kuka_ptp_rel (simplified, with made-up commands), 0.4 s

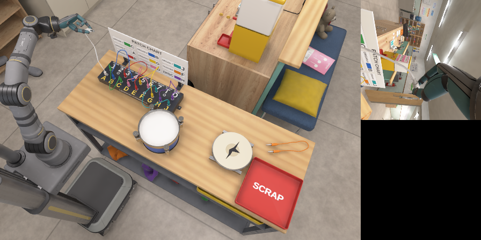R joints -25 14 4 75 -82 74 32, 554 35 470, 18 -87 -46, 93 0 37, 2, tips 13 28 104, 14 48 106, 6 38 53. Torso joints 580. Base. Camera 13 -741 1259, 39 22 -89, 49 -87 0

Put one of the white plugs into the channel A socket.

PTP_REL {A1 1.21, A2 -1.89, A3 -0.07, A4 -7.96, A5 -1.05, A6 -8.70, A7 -6.37}
GRIP(0.0)
